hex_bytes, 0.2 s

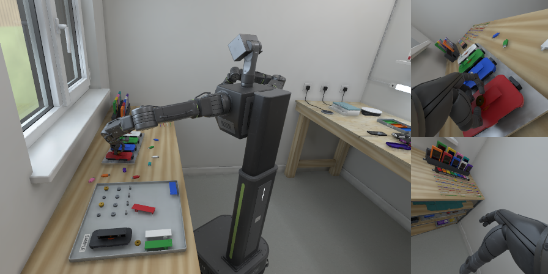R 146 442 1691, 1 100 0, -66 0 75, 81, tips 13 -11 103, 20 90 104, 5 89 105, -8 34 55, -18 33 50. L -430 682 1186, 0 100 0, 14 0 -99, 7, tips 3 -25 91, 26 -52 92, 5 -37 63, -8 -35 56, -18 -34 51. Base. Camera 1525, 3 42 91, 100 -8 0

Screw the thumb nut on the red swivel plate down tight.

800800800800800800018800800800800800800800800800800800800800800800800800800800800800DA086A8208007A87D2800800800800800800800800800800800800800
